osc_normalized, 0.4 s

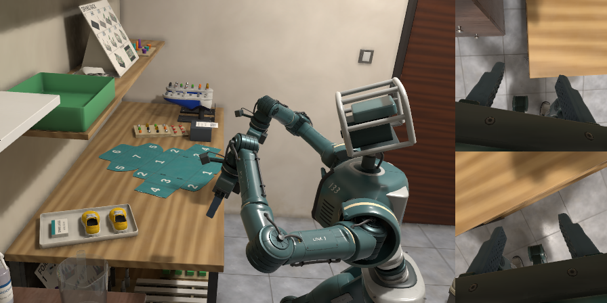R 418 -236 1010, 34 -3 -94, -8 -100 0, 69. L 455 159 1009, 33 -4 -94, -10 -100 1, 67. Base. Camera 304 1243 1630, 11 -92 -38, -99 -14 7

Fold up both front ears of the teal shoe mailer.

[0.000, 0.000, 0.000, 0.000, 0.000, 0.000, 0.72, 0.000, 0.000, 0.000, 0.000, 0.000, 0.000, 0.75, 0.000, 0.000, 0.000]
